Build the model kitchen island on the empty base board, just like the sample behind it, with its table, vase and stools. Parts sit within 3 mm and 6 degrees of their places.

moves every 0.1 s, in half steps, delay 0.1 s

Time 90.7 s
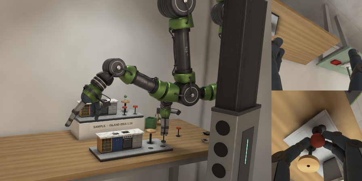C510 R542622636500600501497501400021t500481645i512519646m488519646e624555638 L450578525465591522446500416126t500575645i512426647m488426647e554554561

hold
hold
R502500500498500500500
hold
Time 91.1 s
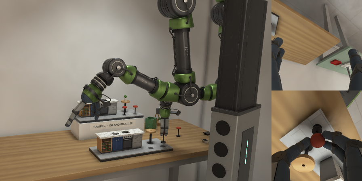C510 R541622634500600501496501400021t500481645i512519646m488519646e623555638 L450578525465591522446500416126t500575645i512426647m488426647e554554561

hold
R502508500498500502500
R502516500498500504500
R502524500
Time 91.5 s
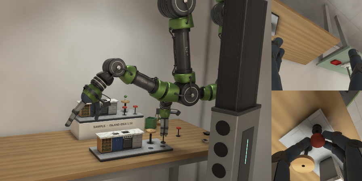C510 R541623634500600499496499400021t500481645i512519646m488519646e623555638 L450578525465591522446500416126t500575645i512426647m488426647e554554561

R502524500
R502520500
R502516500
R502512500
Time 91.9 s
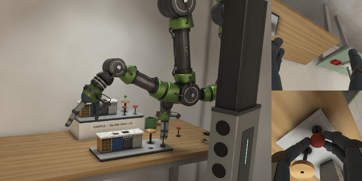C510 R541627634499600499496499400021t500481645i512519646m488519646e623555638 L450578525465591522446500416126t500575645i512426647m488426647e554554561

R502512500
hold
hold
hold
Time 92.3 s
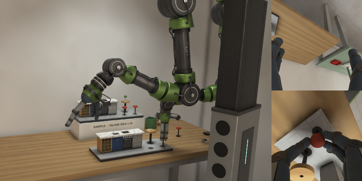C510 R541628634499600499496499400021t500481645i512519646m488519646e623555638 L450578525465591522446500416126t500575645i512426647m488426647e554554561

Rt500507498i500494499m500493498
Rt500502499i500498499m500498499
Rt500499500i500501500m500501500
Rt500498500i500502500m500502500
Rt500497500i500503500m500503500
Rt500496500i500504500m500504500
Rt500488500i500512500m500513500
R502496500t500488500i500512500
R502482500
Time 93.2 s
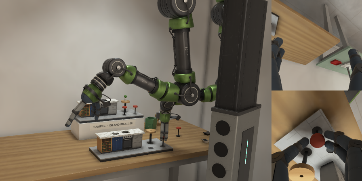C510 R541628634499600499496499400034t500474645i512525646m488525647e623555638 L450578525465591522446500416126t500575645i512426647m488426647e554554561

R504464502t500496500
R509454515500496500500m500502500
R519452534500492500500
R534464564500486500500
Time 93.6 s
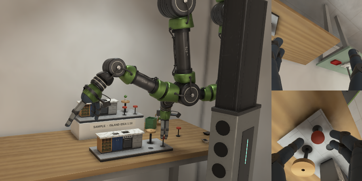C510 R541624635499600499497499400051t500465645i512534646m488534647e624555638 L450578525465591522446500416126t500575645i512426647m488426647e554554561

R549476593500482500500
R560488619502478500500
R569496634502476500500
R572500640502476500500
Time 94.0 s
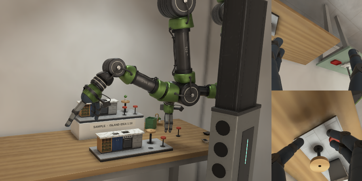C510 R548619648499600498506498400052t500465645i512534646m488534647e635553636 L450578525465591522446500416126t500575645i512426647m488426647e554554561

R572502640504474500500
R569502636504476500500
R565502629504476500500
R559500614504480500500
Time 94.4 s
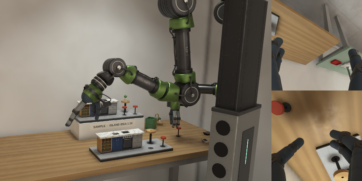C510 R560619672500600498521498402052t500465645i512534646m488534647e642550622 L450578525465591522446500416126t500575645i512426647m488426647e554554561

R548500597504482500500
R537500574504486500500
R527502555
R517502532502494500500
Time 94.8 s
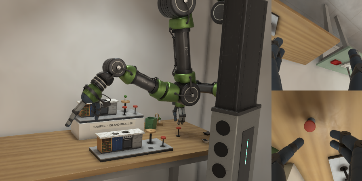C510 R569619689500600499532499405052t500465645i512534646m488534647e634550612 L450578525465591522446500416126t500575645i512426647m488426647e554554561

hold
hold
hold
hold
